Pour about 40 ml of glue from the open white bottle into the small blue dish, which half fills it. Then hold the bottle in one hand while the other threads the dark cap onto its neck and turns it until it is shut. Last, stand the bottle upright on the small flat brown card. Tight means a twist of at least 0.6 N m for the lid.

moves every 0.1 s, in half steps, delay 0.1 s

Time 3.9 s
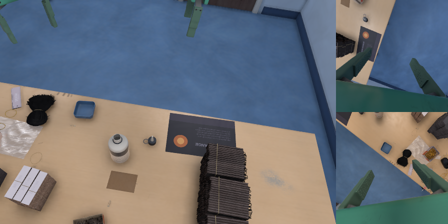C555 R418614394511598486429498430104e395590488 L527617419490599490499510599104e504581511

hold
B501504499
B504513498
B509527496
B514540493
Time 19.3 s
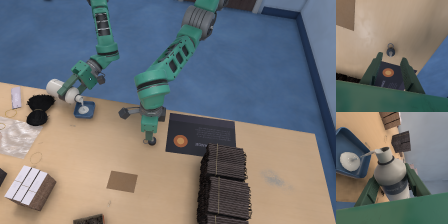C555 R420682387443524421486403481058e431659528 L500683357500600500505500600046e538632443

R500498500503500503500
R500498500
hold
R500500500499500502500
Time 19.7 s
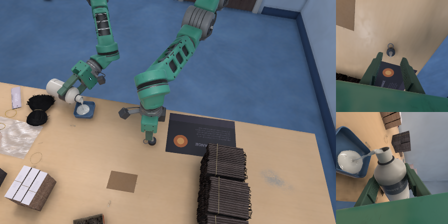C555 R420681387443524421487403479058e431659528 L500683357500600500505500600046e538632443

hold
hold
hold
hold
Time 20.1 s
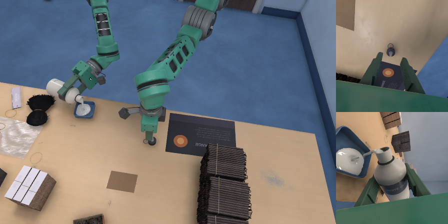C555 R420682387443524421488403480058e431659528 L500683357500600500505500600046e538632443

hold
hold
hold
hold
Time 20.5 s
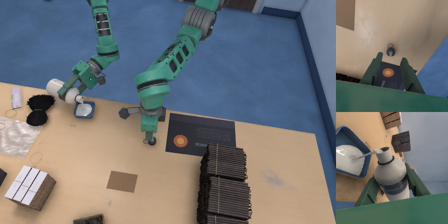C555 R420682387443524421488403480058e431659528 L500683357500600500505500600046e538632443

hold
hold
hold
hold
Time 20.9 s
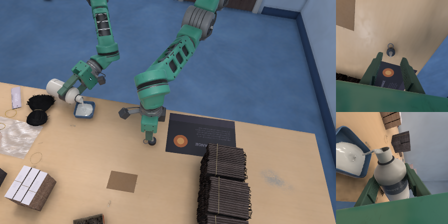C555 R420682387443524421488403480058e431659528 L500683357500600500505500600046e538632443

hold
hold
R500498500501500503500
hold
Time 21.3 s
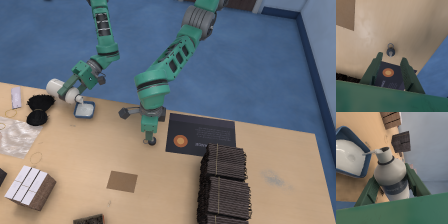C555 R420682387443524421488403480058e431659528 L500683357500600500505500600046e538632443

hold
R498500499
hold
hold
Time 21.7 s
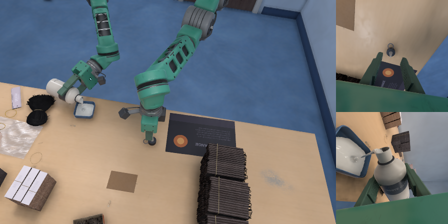C555 R420681387443524422488403479058e431659528 L500683357500600500505500600046e538632443

hold
hold
hold
hold
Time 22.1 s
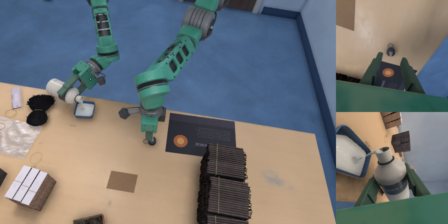C555 R419682387443524422488403479058e431659528 L500683357500600500505500600046e538632443

hold
hold
hold
hold
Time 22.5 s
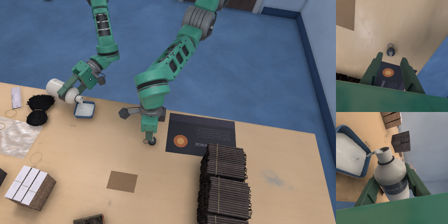C555 R420682387443524422488403479058e431659528 L500683357500600500505500600046e538632443

R500498500501500503500
hold
hold
hold
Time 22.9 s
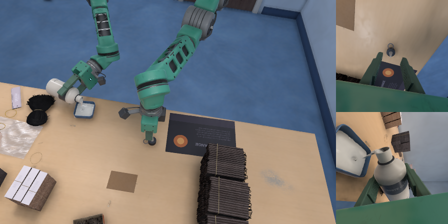C555 R420681387442524422489403479058e431659528 L500683357500600500505500600046e538632443

R500500500499500497500 L503510499
R500498500498500495500 L506524500500502500500
R500494500493500489500 L511542500501504498500
R500492500489500483500 L511552498500504500500
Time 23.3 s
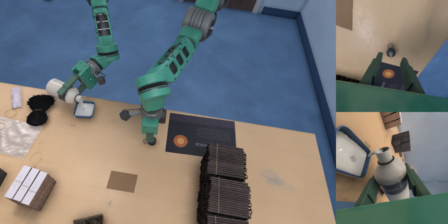C555 R420681387443524421487403480058e431659528 L501686357500600500506500600046e539632443

R500490500488500476500 L510556497500504500500
R503486499485500473500 L507552498
R503486499485500473500 L503540499
R501488498486500475500e502496507 L500530500500500500460e501518503
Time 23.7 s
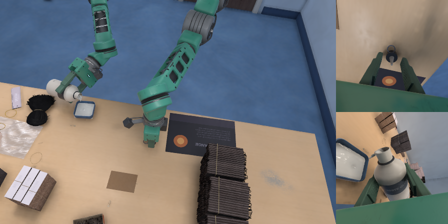C555 R420679387447526419470405489058e432658530 L502697357500600500509500600046e539636444

R501492498490500481500e502500507 L500518500500500500460
R501492498492502486500 L500510500500500500460
R501494498495500492500
R500496500497500497500
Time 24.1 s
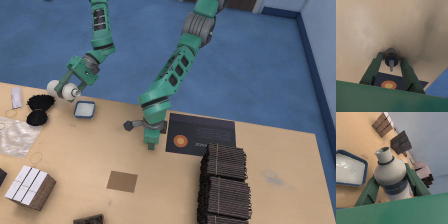C555 R420678387450527417458409496058e432658531 L502700357500600500509500600044e539639444

R500500500498500499500 L500500500500500500460
L500500500500500500467
hold
R500498500
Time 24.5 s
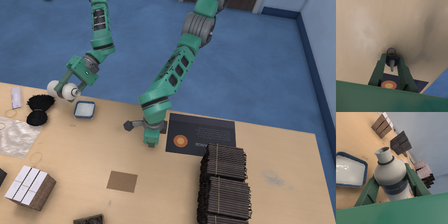C555 R420678387451526417457410497058e432658532 L502700357500600500509500600029e539638444

hold
hold
hold
hold
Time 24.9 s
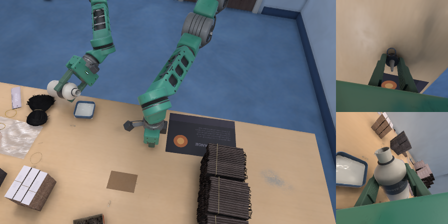C555 R420677387451526417457410497058e432658532 L502700357500600500509500600028e539638444

hold
hold
hold
L500498500
